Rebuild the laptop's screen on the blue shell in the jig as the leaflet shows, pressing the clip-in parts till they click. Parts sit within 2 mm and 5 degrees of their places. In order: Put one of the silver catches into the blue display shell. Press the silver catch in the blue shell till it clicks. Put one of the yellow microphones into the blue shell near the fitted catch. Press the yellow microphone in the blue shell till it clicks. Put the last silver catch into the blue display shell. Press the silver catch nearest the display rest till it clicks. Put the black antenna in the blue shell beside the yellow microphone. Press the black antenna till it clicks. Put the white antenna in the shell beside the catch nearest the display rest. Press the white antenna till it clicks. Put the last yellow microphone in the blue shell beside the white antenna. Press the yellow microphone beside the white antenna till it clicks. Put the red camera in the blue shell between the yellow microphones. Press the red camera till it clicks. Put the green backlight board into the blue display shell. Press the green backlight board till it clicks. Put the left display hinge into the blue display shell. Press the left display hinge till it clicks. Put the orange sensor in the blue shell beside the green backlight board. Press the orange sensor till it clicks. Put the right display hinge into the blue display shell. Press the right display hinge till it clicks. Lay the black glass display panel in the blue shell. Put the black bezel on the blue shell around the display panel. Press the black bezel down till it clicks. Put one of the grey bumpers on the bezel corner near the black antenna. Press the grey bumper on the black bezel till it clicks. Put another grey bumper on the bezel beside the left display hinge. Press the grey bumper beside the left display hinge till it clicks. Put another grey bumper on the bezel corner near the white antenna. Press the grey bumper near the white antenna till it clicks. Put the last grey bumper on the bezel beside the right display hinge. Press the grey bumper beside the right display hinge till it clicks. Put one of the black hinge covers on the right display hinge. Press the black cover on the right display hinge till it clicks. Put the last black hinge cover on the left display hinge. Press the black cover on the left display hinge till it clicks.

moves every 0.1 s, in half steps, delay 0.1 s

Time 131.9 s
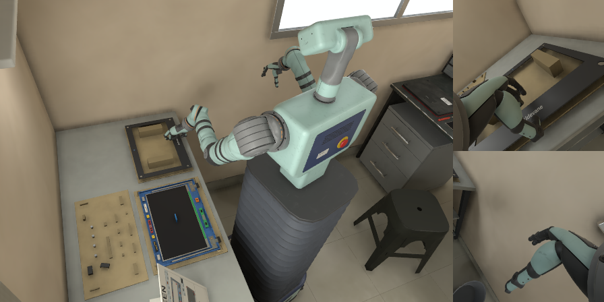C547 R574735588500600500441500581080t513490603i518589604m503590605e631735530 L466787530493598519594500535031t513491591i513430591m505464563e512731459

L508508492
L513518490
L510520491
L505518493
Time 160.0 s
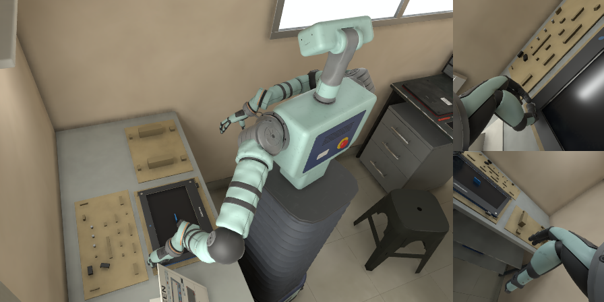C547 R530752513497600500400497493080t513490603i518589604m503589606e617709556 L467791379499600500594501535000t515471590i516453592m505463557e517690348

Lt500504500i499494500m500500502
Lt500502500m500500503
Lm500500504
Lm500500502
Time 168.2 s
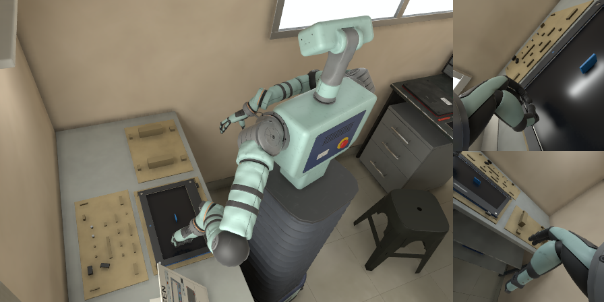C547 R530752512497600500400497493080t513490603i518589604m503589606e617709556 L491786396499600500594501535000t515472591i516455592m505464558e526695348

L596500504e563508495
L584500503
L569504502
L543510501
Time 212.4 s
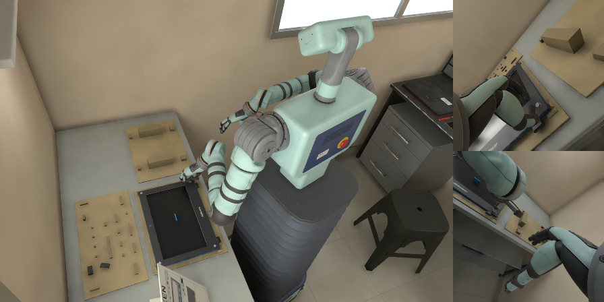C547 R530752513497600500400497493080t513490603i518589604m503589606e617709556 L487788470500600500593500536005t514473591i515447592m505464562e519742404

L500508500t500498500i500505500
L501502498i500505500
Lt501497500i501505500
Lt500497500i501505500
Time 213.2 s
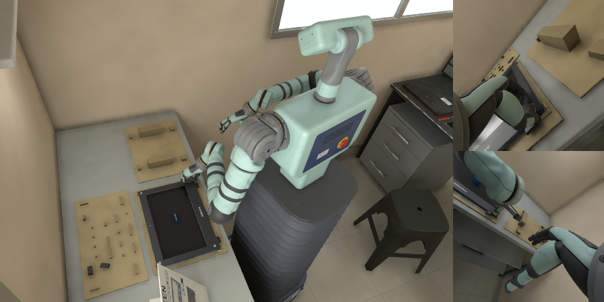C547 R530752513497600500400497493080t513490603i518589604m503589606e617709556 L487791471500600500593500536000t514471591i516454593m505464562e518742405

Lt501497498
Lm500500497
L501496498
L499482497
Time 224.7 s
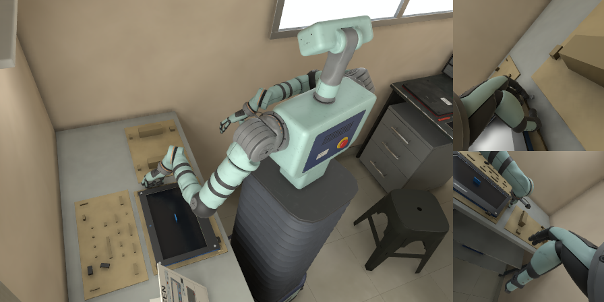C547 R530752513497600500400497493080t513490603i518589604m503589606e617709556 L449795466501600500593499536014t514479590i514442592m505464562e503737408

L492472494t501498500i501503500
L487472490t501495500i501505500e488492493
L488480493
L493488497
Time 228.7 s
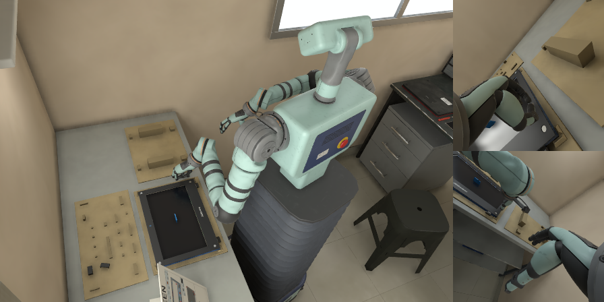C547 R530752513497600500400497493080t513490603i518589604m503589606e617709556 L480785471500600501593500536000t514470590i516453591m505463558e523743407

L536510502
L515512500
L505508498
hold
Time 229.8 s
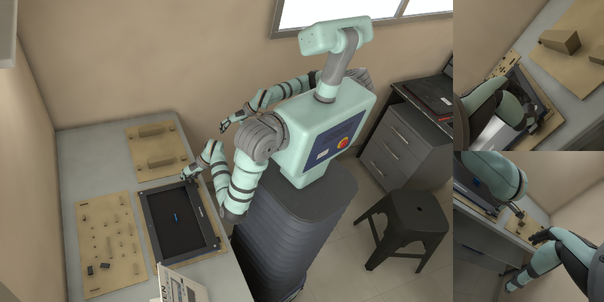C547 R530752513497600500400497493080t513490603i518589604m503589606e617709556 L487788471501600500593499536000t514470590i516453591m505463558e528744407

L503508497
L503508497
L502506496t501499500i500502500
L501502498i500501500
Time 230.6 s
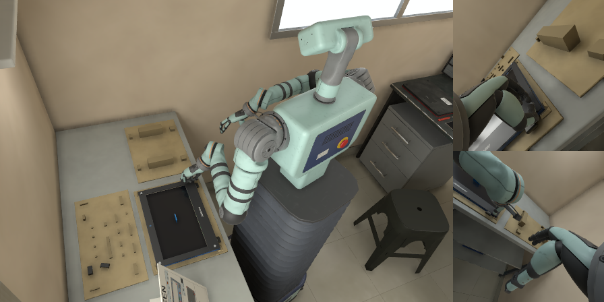C547 R530752513497600500400497493080t513490603i518589604m503589606e617709556 L487791471501600500593499536001t515471590i516452592m505463558e528744407

Lt500502500i499496500m500500504
hold
L503496499
L503486499m500500501
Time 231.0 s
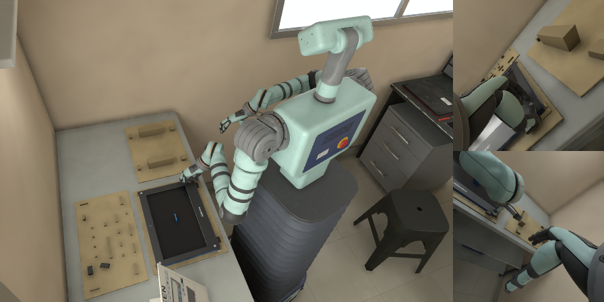C547 R530752513497600500400497493080t513490603i518589604m503589606e617709556 L487791471501600500593499536005t515473590i515448592m505464561e528744407

L507478499m500500501
L517486501
L525498502
L519506502
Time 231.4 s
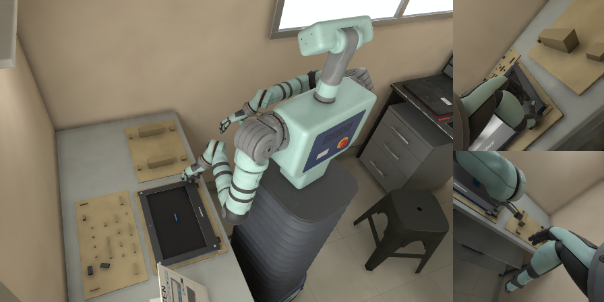C547 R530752513497600500400497493080t513490603i518589604m503589606e617709556 L490789471501600500593499536006t515474590i515448592m506464562e531744407

L507510499e494500499
L501510498e487500499
L500510500
L503510499500500500500
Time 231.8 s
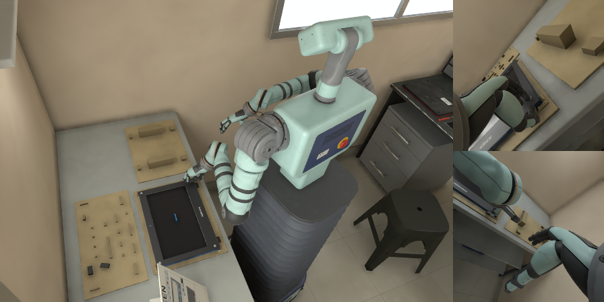C547 R530752513497600500400497493080t513490603i518589604m503589606e617709556 L491791471500600500593500536005t515474590i515448591m506464562e530744407

L503510499
L502510501i500498502
Li499498503
Li499498504
Li499498504
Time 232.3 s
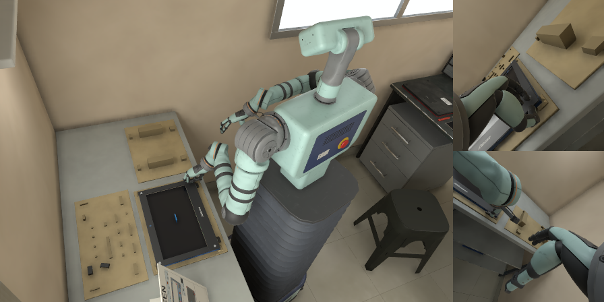C547 R531752513497600500400497493080t513490603i518589604m503589606e617709556 L491791471499600500593501536005t515474590i515449590m506464562e530744407

L503510499i499497505
L503514499
L503518499
L503522499i499496505
L503524499i499495506
Li498495507
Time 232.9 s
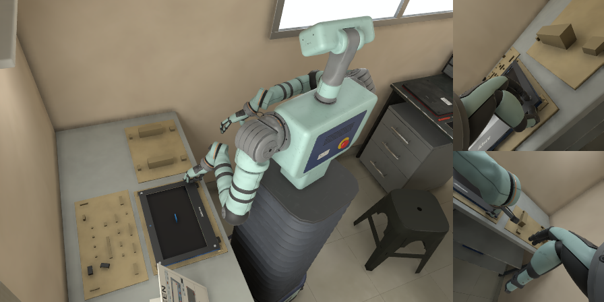C547 R531752513497600500400497493080t513490603i518589604m503589606e617709556 L491791471498600500593502536005t515474590i515449589m506464562e529744407

L504524502i498494508
hold
Li498493508
Li498493509
L503518499i498492509
L503514499
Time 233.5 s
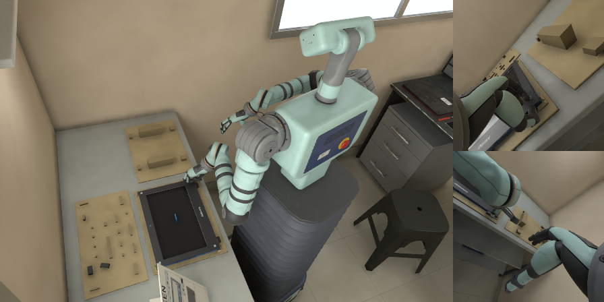C547 R531752512496600500400496493080t513490603i518589604m503589606e617709556 L491791471498600501593502536005t515474590i515449590m506464562e530744407

L503510499
L503506499i498491507
L501502498
L499496497
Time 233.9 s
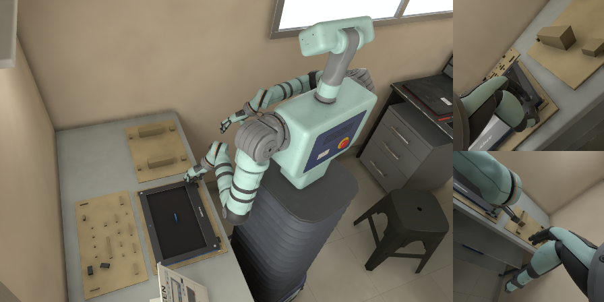C547 R531752513497600500400497493080t513490603i518589604m503589606e617709556 L491790472499600500593501536005t515474590i515448593m506464562e531744407

L495490491
L489484484i499493502
L487482484i499497500e492496488
L489480484i501504496
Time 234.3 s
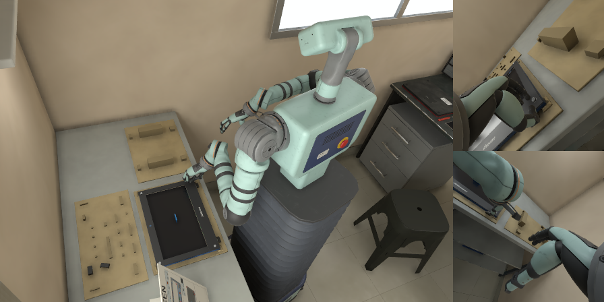C547 R530752513497600500400497493080t513490603i518589604m503589606e617709556 L490788470500600500593500536009t515474590i513441598m506464562e531744406

L494486489i501506495
Li501505496
Li501503498
hold
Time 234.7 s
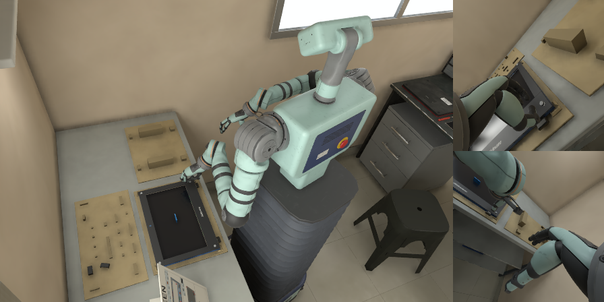C547 R530752513497600500400497493080t513490603i518589604m503589606e617709556 L488786468500600500593500536007t515474590i514446593m506464562e530744404

hold
hold
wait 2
L498508510
L492520518
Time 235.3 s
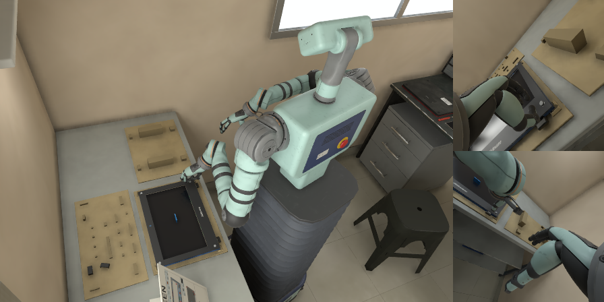C547 R530752513497600500400497493080t513490603i518589604m503589606e617709556 L488787469500600500593500536006t515474590i515447592m506464562e530744405

L494520515
L498514506t500499500i500503499
L500510500t500497500i500505499
L501504498i501505500
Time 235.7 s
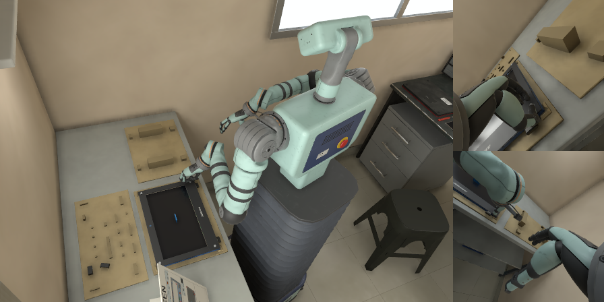C547 R530752513497600500400497493080t513490603i518589604m503589606e617709556 L487791471500600500593500536003t515473590i515450591m506464562e528744407

Lt500497500i501505500
L503498499t500497500i501505500
Lt500497500i500505500
Lt500500499i500501499
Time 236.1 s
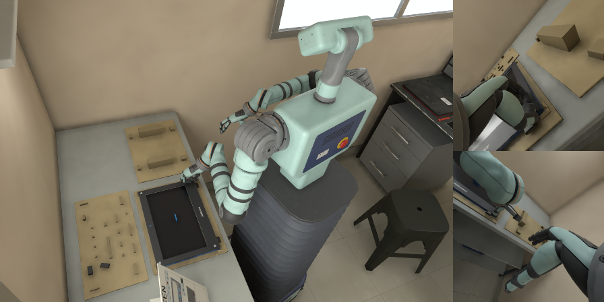C547 R530752513497600500400497493080t513490603i518589604m503589606e617709556 L487791471500600500593500536000t515471591i516454592m506464562e528744407

Lt500499498i500502498m500500498
Lm500500497
Lt500497499i500503499
Lm500500497
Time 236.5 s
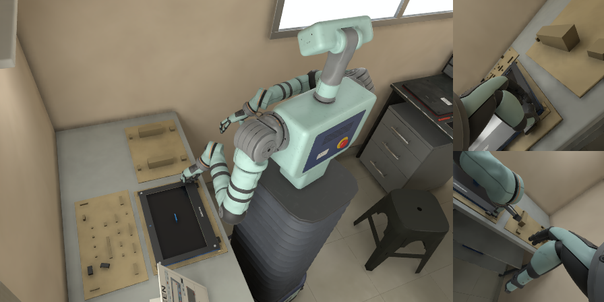C547 R530752513497600500400497493080t513490603i518589604m503589606e617709556 L487791471500600500593500536000t515471590i516454592m506463560e528744407

L501494498
L501480498
L500464500
L487456505506500502500e492500503
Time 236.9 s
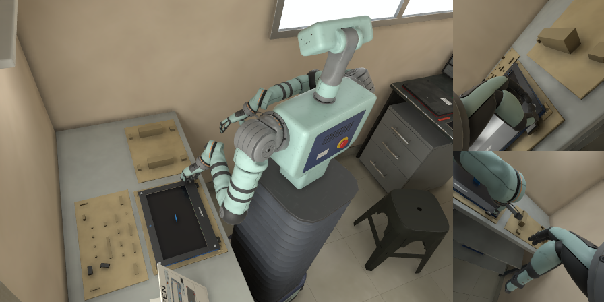C547 R530752513497600500400497493080t513490603i518589604m503589606e617709556 L487788471500600500593500536000t514471590i515454592m506463558e528744407

L473456512512502503500
L470470513522504505500
L474484510531506509500
L472492510535506509500
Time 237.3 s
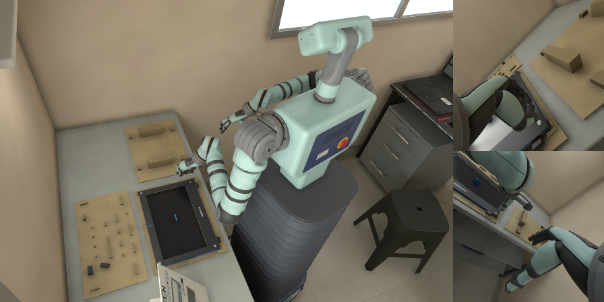C547 R530752513497600500400497493080t513490603i518589604m503589606e617709556 L481781475496599516594498533000t514471590i515454592m506463558e523742403

L467496512537506510500
L462498516537506510500e448472458
L460498517535506509500e450470465
L460498517535506509500e461472470
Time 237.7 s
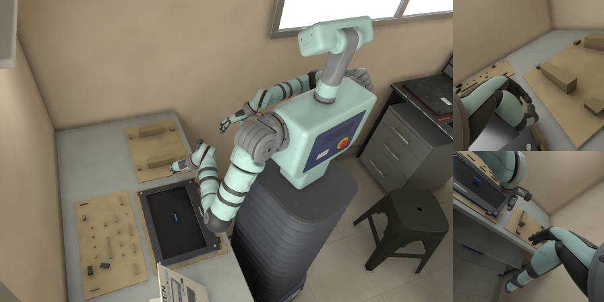C547 R530752513497600500400497493080t513490603i518589604m503589606e617709556 L473781478492592539596496529000t514471590i515454592m506463558e515738396

L460498517537506510500e467476475
L460498517537506510500e474480480
L460498517537506510500e480486487
L460496517537504510500e493496495
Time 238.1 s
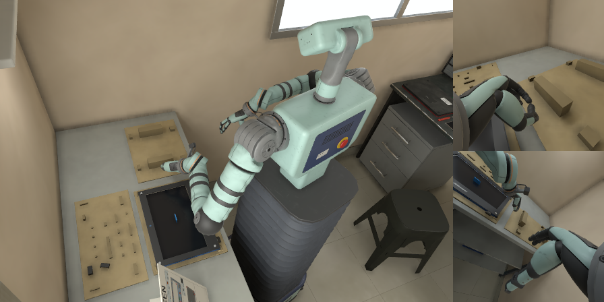C547 R530752513497600500400497493080t513490603i518589604m503589606e617709556 L463781484488574566597496522000t514471590i515454592m506463558e506732390

L460498517537504510500e517510505
L459498519535506509500e537522516
L459498519535506509500e548532530
L460498517536504511500e555536543
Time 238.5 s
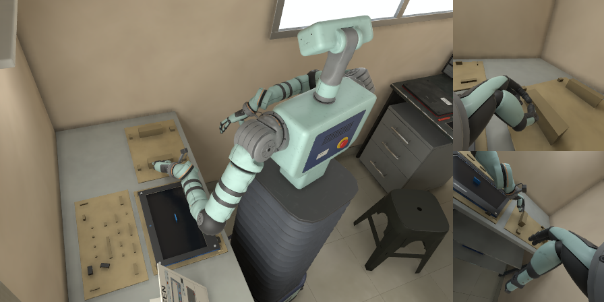C547 R530752513497600500400497493080t513490603i518589604m503589606e617709556 L453780489488553584599496517000t514471590i515454592m506463558e512736393

L460500517535504511500e560538563
L467500516529504508500
L476502511524502506500
L485502509518502503500
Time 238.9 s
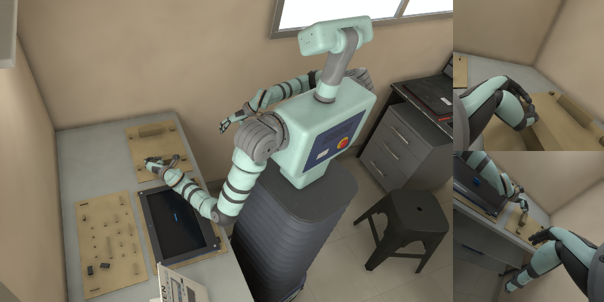C547 R530752513497600500400497493080t513490603i518589604m503589606e617709556 L445780493488532594599499513000t514471590i515454592m506463558e523743407

L493500506512500503500
hold
L500496500i501504498
hold
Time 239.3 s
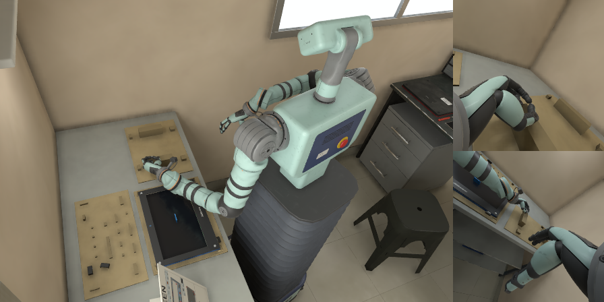C547 R530752513497600500400497493080t513490603i518589604m503589606e617709556 L444780494488527595599500513000t514471590i515454592m506463558e526744413

hold
hold
hold
hold
L503502499
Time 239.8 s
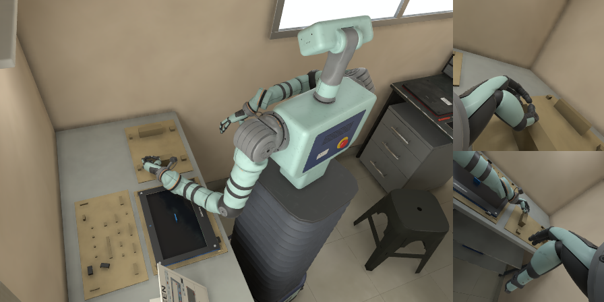C547 R530752513497600500400497493080t513490603i518589604m503589606e617709556 L443780494488527595599500513000t514471591i516454592m506463558e526744414

L503508499
L503508499
L503506499
L503502499
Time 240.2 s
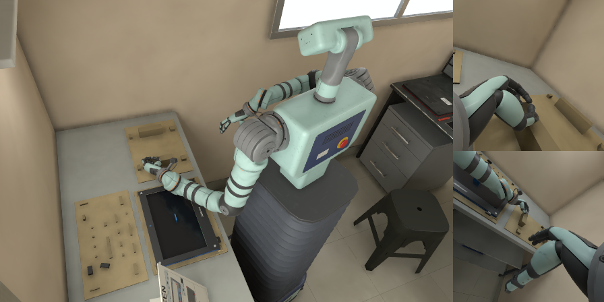C547 R530752513497600500400497493080t513490603i518589604m503589606e617709556 L444782494488527595599500513000t514471591i516454592m506463558e527745416

hold
L501498498
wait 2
Lt500498499i500502498
Lt500499500i500501500
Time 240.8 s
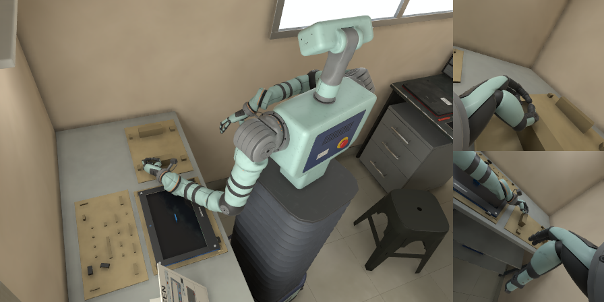C547 R530752513497600500400497493080t513490603i518589604m503589606e617709556 L444783494488527595599500513000t514471591i516454592m506463557e527745416

L503498499t500501500i500499500
Lt500502500i500498500
Lt500503500i500497500
Lt500503500i500497500
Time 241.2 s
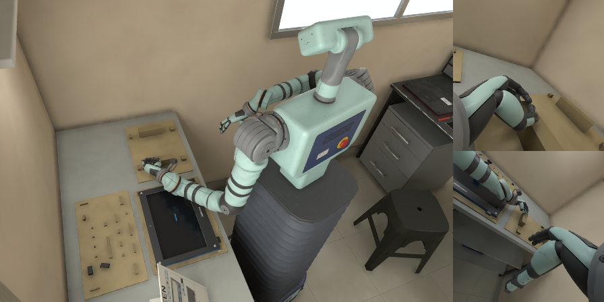C547 R530752513497600500400497493080t513490603i518589604m503589606e617709556 L444783494488527595599500513002t514472591i516453592m506463557e527745416

Lt500505500i499493500m500500501
Lt500508501i499491500m500500502
Lt500504500m500499504
Lm500499504
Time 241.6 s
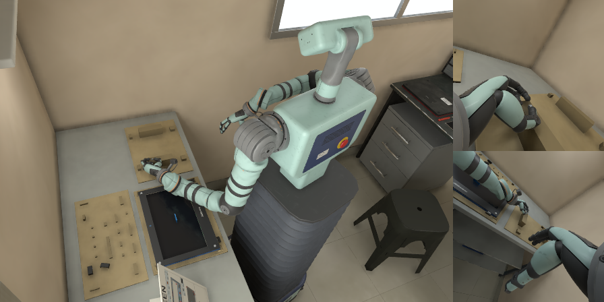C547 R530752513497600500400497493080t513490603i518589604m503589606e617709556 L444783494488527595599500513010t514478591i515446592m506464558e527745416

Lm500500504
Lm499500504
Lm499500504
Lm499499504
hold
Lm500499503
hold
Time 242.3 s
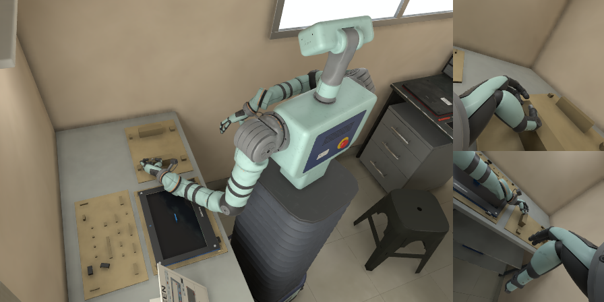C547 R530752513497600500400497493080t513490603i518589604m503589606e617709556 L444783493487527595599500513013t514479591i515442592m505464564e528745416

L499496502m500499502
L500490496m501499501
L501482487
L503480484498500499500m500500499
L506480487494500498500m500501498
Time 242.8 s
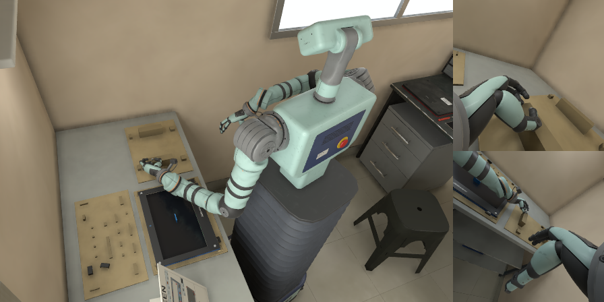C547 R530752513497600500400497493080t513490603i518589604m503589606e617709556 L444780492488528595599499513014t514479591i515442592m505463565e526744411

L506482492486498496500
L504488495478494495500e434472437
L503492497472494494500m500500499e432468451
L503494499468494493500e439470469
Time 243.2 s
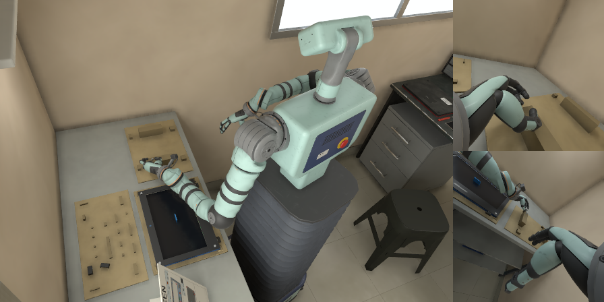C547 R530752513497600500400497493080t513490603i518589604m503589606e617709556 L444778490486540590599498516013t514479591i515442592m505464563e518741401

L504492500467494490500
L504490500467492490500
L504492500466492492500
L504490502466494492500
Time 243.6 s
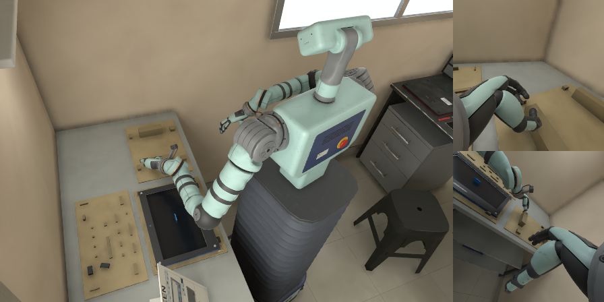C547 R530752513497600500400497493080t513490603i518589604m503589606e617709556 L445778490484562577597497523013t514479591i515442592m505464562e507735396

L504492502466494492500
L504492502466492492500
L504492502469492491500e485504535
L504492502469494491500
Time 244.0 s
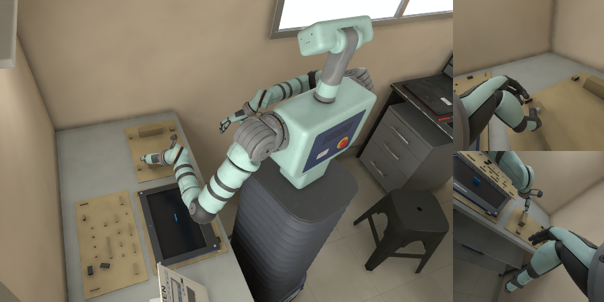C547 R530752513497600500400497493080t513490603i518589604m503589606e617709556 L445778490485580558596497528013t514479591i515442592m505464562e503735401

L502494501468494493500
L502492501468492493500
L504494502473494493500
L504494502478496495500
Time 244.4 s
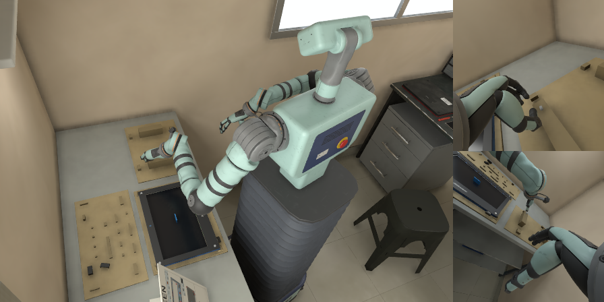C547 R530752513497600500400497493080t513490603i518589604m503589606e617709556 L446777489488592538594498534013t514479591i515442592m505464562e501736410

L502494501486496498500
L502496501490498498500
hold
hold
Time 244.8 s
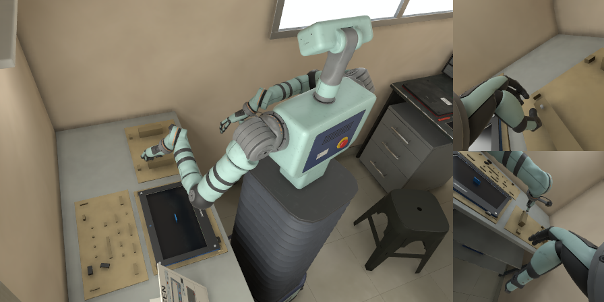C547 R530752513497600500400497493080t513490603i518589604m503589606e617709556 L446777490490596528593499536013t514479591i515442592m505464562e501737416

hold
L503496499
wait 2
L503498503496500498500
L505500509490500498500
L506502516485500495500
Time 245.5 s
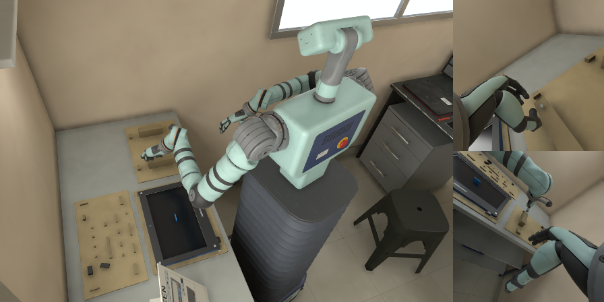C547 R530752513497600500400497493080t513490603i518589604m503589606e617709556 L446777490491596527593499536013t514479591i515442592m505464562e501737417

L506502522479500493500
L506504527476500490500e491492561
L509504525475500492500e491488561
L508506521479500493500
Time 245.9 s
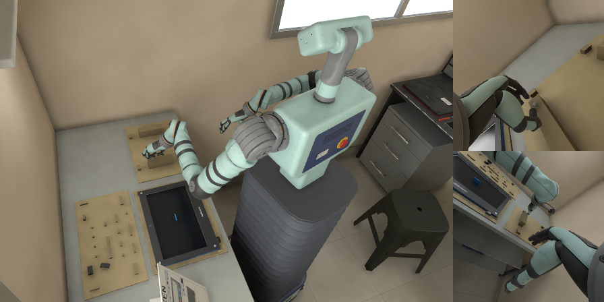C547 R530752513497600500400497493080t513490603i518589604m503589606e617709556 L447779495497599510593499536013t514479591i515442592m505464562e500736431

L505508513485500494500
L504512506493500497500
L502512501
L503508499
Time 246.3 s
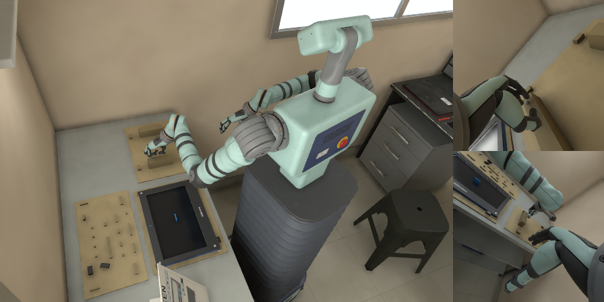C547 R530752513497600500400497493080t513490603i518589604m503589606e617709556 L448782497500600500593500536013t514479591i515442592m505464562e500735436

hold
hold
L500496500
hold
